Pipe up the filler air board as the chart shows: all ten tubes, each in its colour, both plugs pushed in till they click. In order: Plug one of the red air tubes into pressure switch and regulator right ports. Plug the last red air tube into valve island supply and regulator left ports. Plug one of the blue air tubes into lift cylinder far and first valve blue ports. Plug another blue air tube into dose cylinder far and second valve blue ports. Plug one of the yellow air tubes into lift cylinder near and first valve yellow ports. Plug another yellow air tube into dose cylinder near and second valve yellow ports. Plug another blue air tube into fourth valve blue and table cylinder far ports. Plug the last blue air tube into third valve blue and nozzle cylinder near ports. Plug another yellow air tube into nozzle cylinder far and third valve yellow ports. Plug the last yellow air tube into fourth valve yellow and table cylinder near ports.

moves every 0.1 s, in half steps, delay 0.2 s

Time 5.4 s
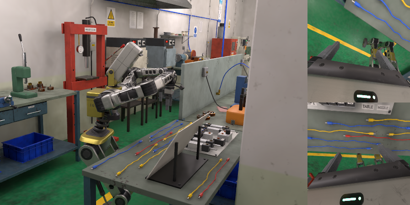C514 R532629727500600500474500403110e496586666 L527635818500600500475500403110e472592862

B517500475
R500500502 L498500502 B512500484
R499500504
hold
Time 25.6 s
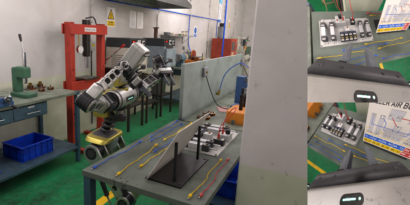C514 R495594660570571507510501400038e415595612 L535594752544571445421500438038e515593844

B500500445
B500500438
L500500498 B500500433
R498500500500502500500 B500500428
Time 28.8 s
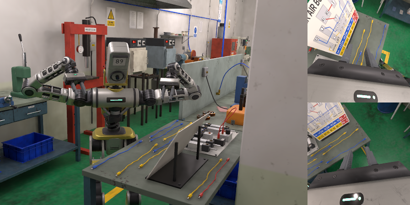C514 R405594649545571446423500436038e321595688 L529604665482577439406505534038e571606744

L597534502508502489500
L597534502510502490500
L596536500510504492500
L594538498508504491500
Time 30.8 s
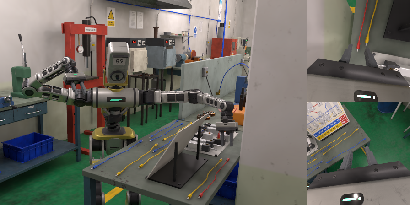C514 R405594649545571446423500436038e321595688 L607661638502594467417520552038e569607718

L501522494
L500512498
hold
hold
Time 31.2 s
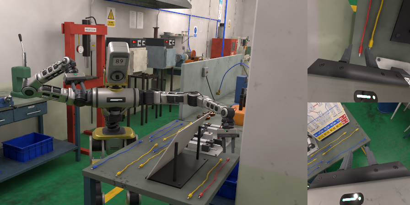C514 R405594649545571446423500436038e321595688 L608666636503594467417521552038e568609715

hold
L500504502500498500482
L501508506500496500500
L504512511500494500500
L504514513500492500500
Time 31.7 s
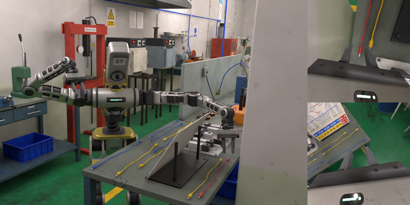C514 R405594649545571446423500436038e321595688 L608667637504594467416521551020e568609716

L504518513500492500500
L504522511500494500500
L503526507500496500500
L499528504
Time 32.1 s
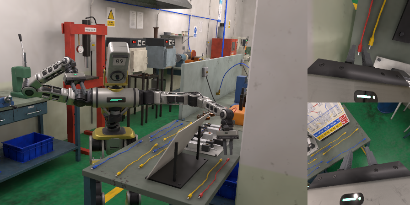C514 R405594649545571446423500436038e321595688 L609671640506594467414521546020e569610719

L500522502
L500516502
L500510500
L500506500
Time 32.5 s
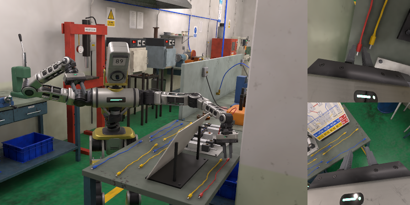C514 R405594649545571446423500436038e321595688 L609676640506594468413521545020e569612719

hold
hold
L500500500500500500480
hold
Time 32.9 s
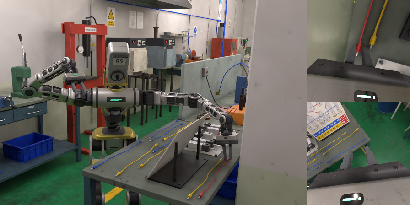C514 R405594649545571446423500436038e321595688 L609677640506594467413521545020e569612719

hold
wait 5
Le500518500
Le500526502
hold
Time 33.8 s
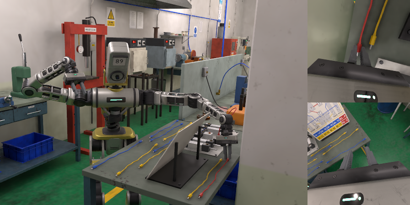C514 R405594649545571446423500436038e321595688 L609677640506594467413521546011e569612719

L502502500e500524502
Re500504498 Le500526502
Le497524504
Le498520500
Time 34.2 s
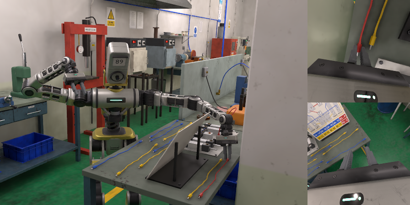C514 R405594649545571446423500436038e321596688 L609677640506594468413521545011e569618720

Le498518500
Le498522498
Le496524499
Le496522497
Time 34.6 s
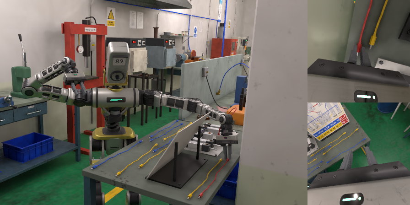C514 R405594649545571446423500436038e321595688 L609677640506594468413521545011e569623720

Le494524499
Le495524495
Le493524497
Le493524493
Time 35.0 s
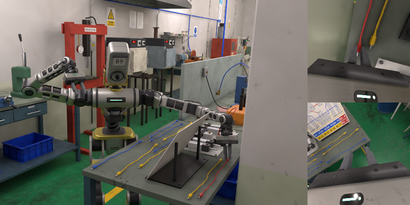C514 R405594649545571446423500436038e321595688 L609677640506594468413521545011e568628720

Le491524492
Le490526490
Le490526488
R490506500500502500500 L500492500
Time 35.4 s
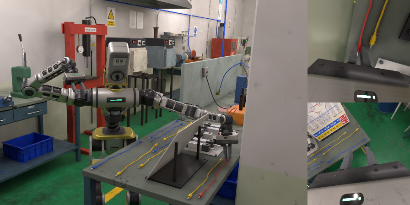C514 R405594649545571446423500436038e321595688 L609677640506594468413521545011e566633718

R476512499500504500500 L500476502498500500500
R451526499500508500500 L502450509492504498500
R427540498500512500500 L503428517484510499500
R411548499500514500500 L505418527476514499500
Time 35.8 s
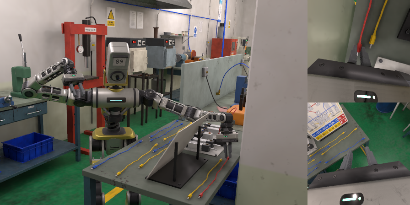C514 R398599649543571444420500440038e318601692 L609669642506593464415523546011e567633719

R404550500500516500500 L506418534469518500500
R402552499500516500500 L505418536467520500500
R403552498500516502500e500582575 L505418538467520500500e509466571
R409550499502516502500e508574565 L503420535469520500500e504468562
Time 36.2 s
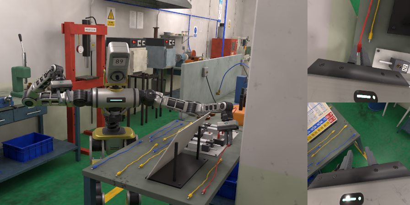C514 R379608649537570439414501448038e314619709 L610653648501584446420533550011e570627735

R415546498502514500500e513562560 L502426531471518501500e500484543
R415546498500514500500e519554561 L503426529471518501500
R411548497500516502500e521552559 L503422535469518500500
R407550498500516502500e524546554 L505416540467518502500
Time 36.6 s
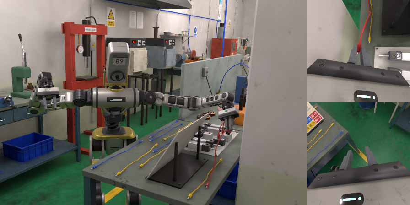C514 R357620648529570435409500459038e317634724 L611634656491567427429547552011e570624744

R407548498500516500500e524540545 L504414542469518502500
R419542499500514500500e521530537 L502410541469520502500
R443532499500510500500e515516525 L500408543467520502500
R467518500500506500500e508508514 L496408544467520504500
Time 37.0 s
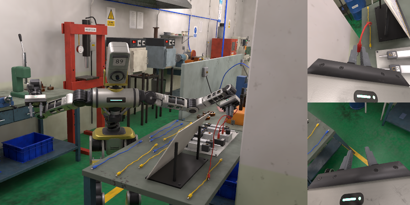C514 R340630648523570433405500468038e322643734 L611617664480550416435557550011e570626744

R486506499502504502500e501504504 L488408542469520504500
R496500499 L476406540469520504500
R500500500500500500500 L458410537469522504500
L438422527470522506500e499518496
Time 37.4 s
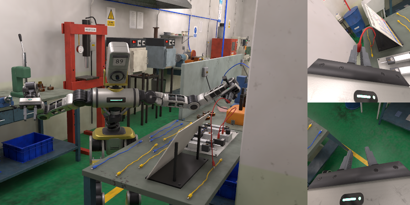C514 R335632648520571432404500471038e323644735 L609596674466528410441568544011e571620745

L418436515470522506500e494548487
L403454506473522505500
L395470496475520505500
L390482489477520506500
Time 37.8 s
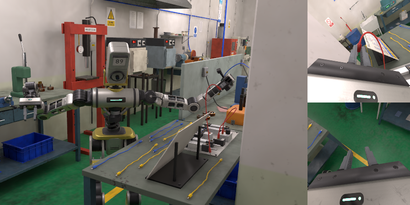C514 R335632648520571432404500471038e323644736 L589581678449504414445575536011e570628742

L389490485477522506500e476572467
L389496483478522506500e473568462
L390500481482520507500e468564457
L390502479485518505500e467558461
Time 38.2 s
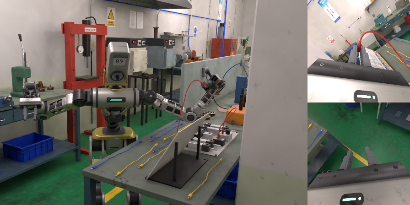C514 R335632648520571432404500471038e323645736 L564579674437488423447579532011e565644734

L390506477487518506500e466550465
L390506477487518504500e467546469
L392506477489518502500e469538472
L392508477493518503500e470532474
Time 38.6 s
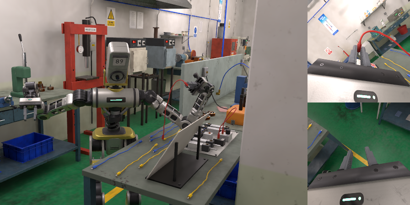C514 R335632648521571432404500471038e323645736 L540579670428479434449581530011e558656726

L506502499500500500500
L498500500
hold
hold
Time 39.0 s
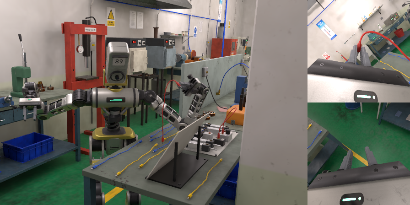C514 R335632648521571432404500471038e323645736 L538579670427479435450581531011e556657725

hold
hold
hold
hold
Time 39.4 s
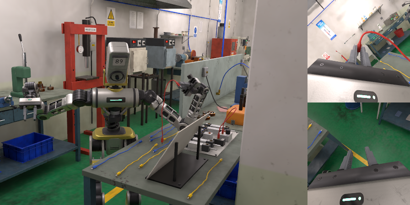C514 R335632648521571432404500471038e323645736 L538579670427479435450581531011e556657725

hold
hold
hold
hold
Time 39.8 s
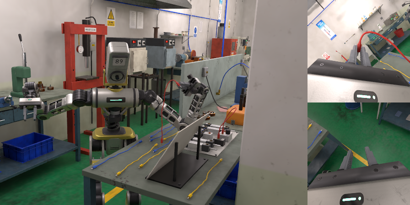C514 R335632648521571432404500471038e323645736 L538579670427479435450581531011e556657725

hold
hold
hold
hold
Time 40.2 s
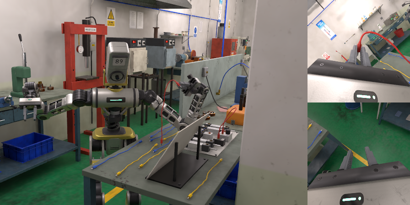C514 R335632648521571432404500471038e323645736 L538579670427479435450581531011e556657725

hold
hold
hold
hold
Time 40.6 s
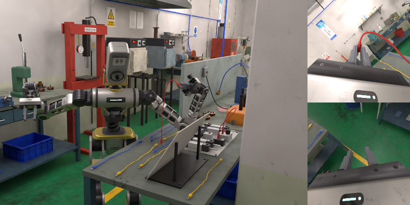C514 R335632648521571432404500471038e323645736 L538579670427479435450581531011e556657725

hold
hold
hold
hold
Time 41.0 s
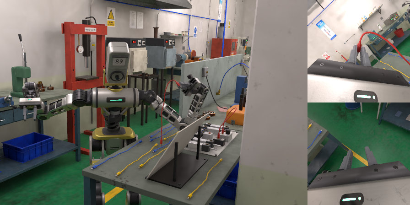C514 R335632648521571432404500471038e323645736 L538579670427479435450581531011e556657725

hold
hold
hold
hold
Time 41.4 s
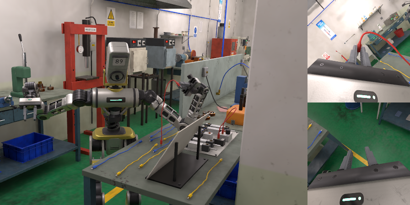C514 R335632648521571432404500471038e323645736 L538579670427479435450581531011e556657725

hold
hold
hold
hold
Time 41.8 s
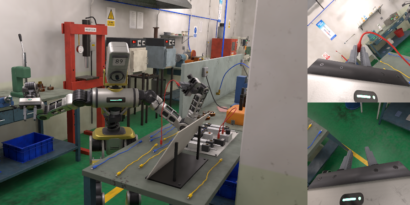C514 R335632648521571432404500471038e323645736 L538579670427479435450581531011e556657725

hold
hold
hold
hold
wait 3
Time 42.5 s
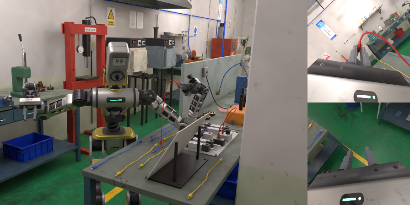C514 R335632648521571432404500471038e323645736 L538579670427479435450581531011e556657725

hold
hold
hold
hold
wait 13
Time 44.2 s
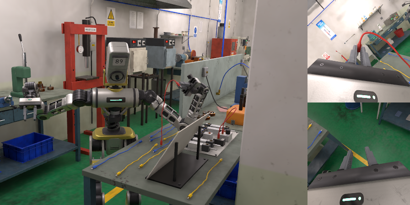C514 R335632648521571432404500471038e323645736 L538579670427479435450581531011e556657725

hold
hold
hold
hold
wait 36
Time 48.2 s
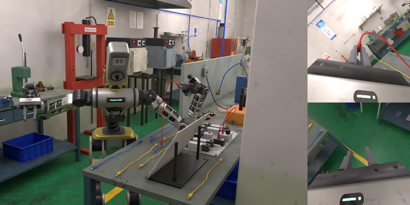C514 R335632648521571432404500471038e323645736 L538579670427479435450581531011e556657725

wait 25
L500488498504498501500
L497474495506494499500
L485462491513490494500
L478460488520486492500
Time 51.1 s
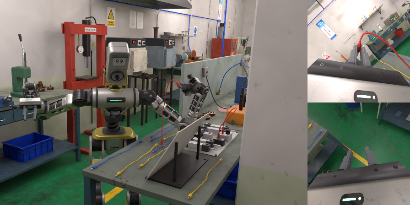C514 R335632648520571432404500471038e323645736 L538576669428481433450580532011e559654725

L474474485524482490500
L472490484528480491500
L467500483529480489500
L463504483529480489500
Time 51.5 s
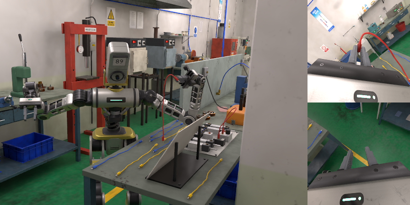C514 R335632648520571432404500471038e323645736 L532571666436499423451577540011e567639732

R500500500 L453508479529480489500
L442514475529480489500
L434518473529480489500
L432520475529482489500e475336575
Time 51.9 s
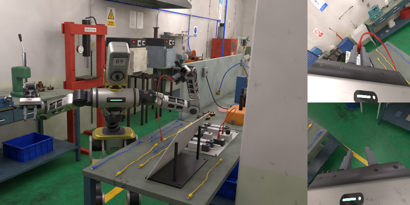C514 R335632648520571432404500471038e323645736 L523572662448520417451573548011e571618744

L426522471526482491500e453330554
L419524468524484490500e436336524
L413524467522486492500
L414520469520488494500
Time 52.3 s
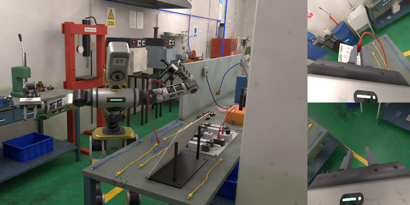C514 R335632648520571432404500471038e323644736 L505577654465543417448565556011e561581756

L435516477513492496500
L460510486507496497500
L481504494
L494500499502500500500
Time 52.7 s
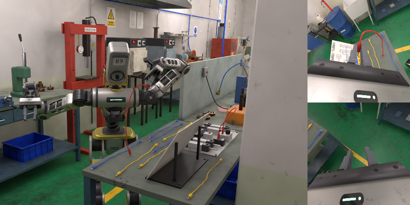C514 R335632648520571432404500471038e323644736 L491581649473554420447561559011e547561752

hold
L500498500
hold
hold
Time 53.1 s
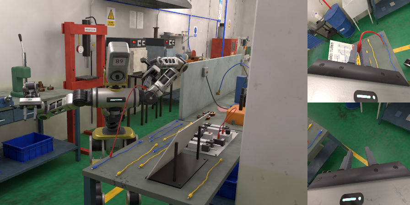C514 R335632648521571432404500471038e323644736 L490581649473554421447560559011e547560751

hold
hold
R502500498 L498500500 B500500502
R503500496 B500500505
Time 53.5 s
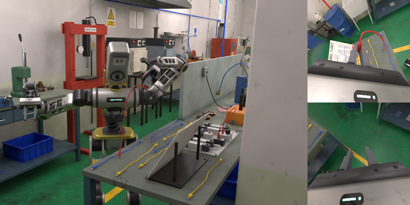C514 R335632648521571432404500471038e323644736 L490581649473554421447560559011e547560751

R505500495500498500500 L496500497500502500500 B500500507
R505500493 L495500495 B500500508
R505500493500498500500 L491500494500504500500 B500500510
R505500495 L489500496 B500500513
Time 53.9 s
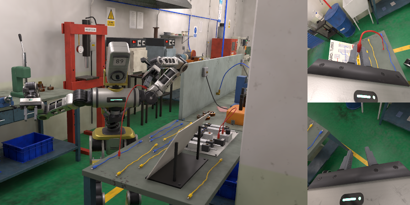C514 R338632645522571433405500468038e322644733 L491581649474554420446560559011e546559753

R507500493500498500500 L487500493500504500500 B500500515
R507500493 L485500491500506500500 B500500516
R505500495500498500500 L484500489500506502500 B500500517
R505500497 L480500488500506502500 B500500519
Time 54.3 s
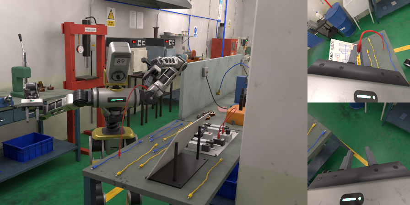C514 R344632639526571434407500463038e322643727 L492581650474555420446560559011e545558755

R505500495 L478498490498506500500 B500500521
R505500495500498500500 L476500487498508500500 B500500522
R503500496 L474500485500508500500 B500500522
R502500498 L474500485500508500500 B500500522
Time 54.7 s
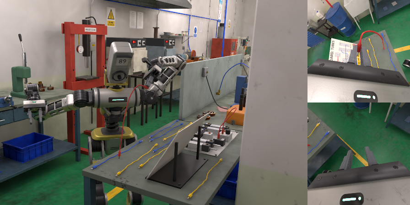C514 R351632632531571437410500456038e323642719 L493581651475554419445561557011e543556757

R502500498 L472500484500510500500 B500500523
L472500484500510500500 B500500524
L472500484500510500500 B500500523
L470500484500510500500 B500500523
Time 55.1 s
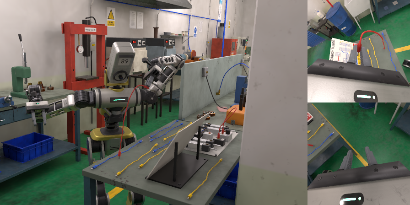C514 R358632626535571439413500450038e324642710 L493581651475554420445560558011e541555759

L470498484500510502500 B500500522
L473498483500508502500 B500500522
R498500502 L472500484500508500500 B500500521
R496500501 L472500484500508500500 B500500519
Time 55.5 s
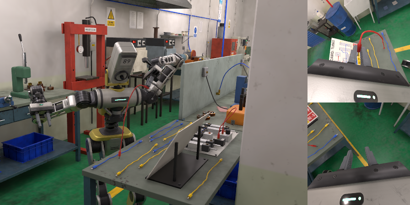C514 R368632620540571442417500444038e327642702 L493581651475554420445560558011e539553760

R495500503 L474500485500508500500 B500500518
R495500503500502500500 L476500485500508500500 B500500517
R495500503 L478500488498508500500 B500500515
R493500503 L480500490500508500500e506504479 B500500513
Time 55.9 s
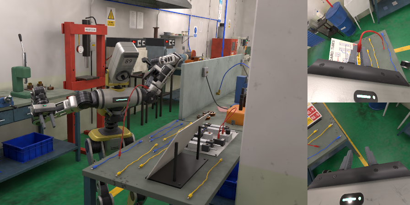C514 R373632617543571444420500440038e329642696 L493581650475554420445560558011e537552760

R493500503500502500500 L482500490500506500500e510508478 B500500511
R493500503 L483500491500506500500e510508480 B500500509
R493500505 L485500491e507504483 B500500507
R491500504500502500500 L489500494500504500500 B500500505
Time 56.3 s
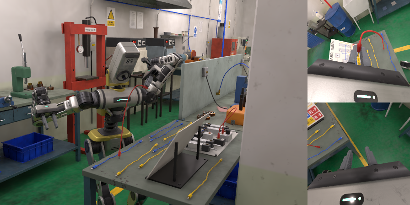C514 R376632615544571445422500438038e331643693 L492581650474554420446560559011e538554759

R491500504 L491500494
R493500505500502500500 L493500497500502502500
R493500505 L494500497
R493500503 L496500497500502500500
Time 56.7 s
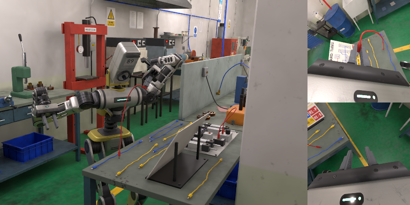C514 R376632616544571445422500438038e331644694 L491581649473554421447560559011e538554757

hold
R500500500
hold
hold
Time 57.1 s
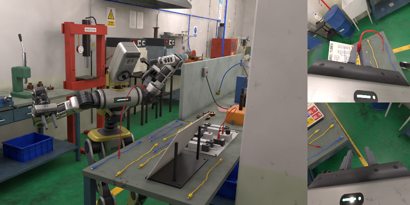C514 R375632616544571444421500438038e331644694 L490581649472554421447560560011e538554756

hold
L497512506502500498500
L496526511507502497500e509506498
L492546521511502496500e520516492
L490564529515502495500e522520490
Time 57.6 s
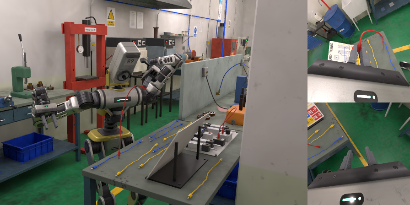C514 R375632616544571444421500438038e331644694 L489584650472556422448560562011e539554756

L487574534517504495500e518516489
L485578536520504494500e517516485
L487576534520504494500e511510486
L490570533517504495500e509510485
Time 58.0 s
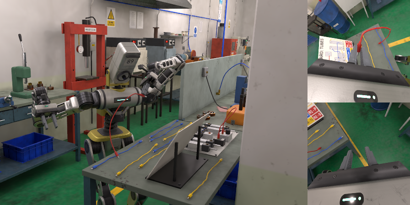C514 R375632616544571444421500438038e331644694 L487597656473565429452554569011e543558754

L491552525513504496500e511510486
L495532515507502497500e507510487
L497516507504500499500e503504493
Le501502496
